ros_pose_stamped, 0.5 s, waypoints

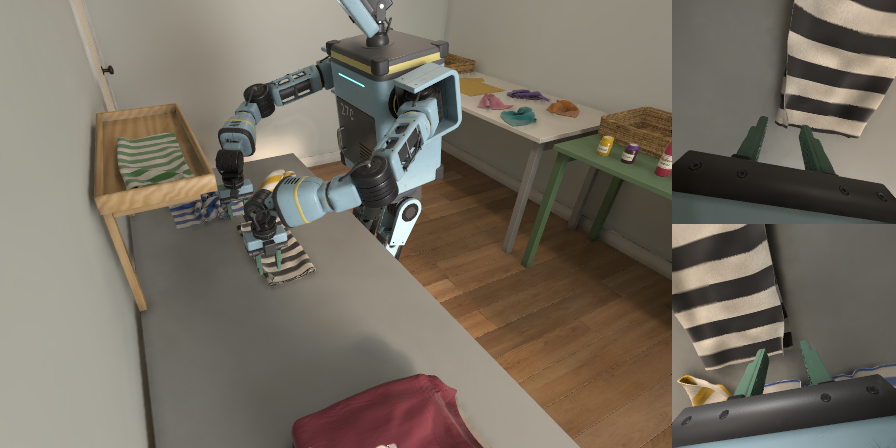R 505 -53 859, 0 0 -100, 100 1 0, 43. L 498 260 860, -1 0 -100, -100 0 1, 43. Base. Camera 715 1145 1611, -36 -75 -56, -90 44 0
right_pose: {position: {x: 0.5050, y: -0.0528, z: 0.8586}, orientation: {x: -0.702, y: -0.712, z: 0.001, w: 0.001}}
right_gripper: {position: 0.0433}
left_pose: {position: {x: 0.4976, y: 0.2603, z: 0.8601}, orientation: {x: 0.706, y: -0.709, z: -0.004, w: 0.005}}
left_gripper: {position: 0.0433}
base: {forward: 0.0000, left: 0.0000, turn_left: 0.000}

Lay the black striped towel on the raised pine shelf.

right_pose: {position: {x: 0.5087, y: -0.0459, z: 0.8143}, orientation: {x: -0.702, y: -0.712, z: 0.017, w: 0.015}}
left_pose: {position: {x: 0.4987, y: 0.2525, z: 0.8141}, orientation: {x: 0.708, y: -0.706, z: -0.011, w: 0.019}}
base: {forward: 0.0001, left: 0.0000, turn_left: 0.000}
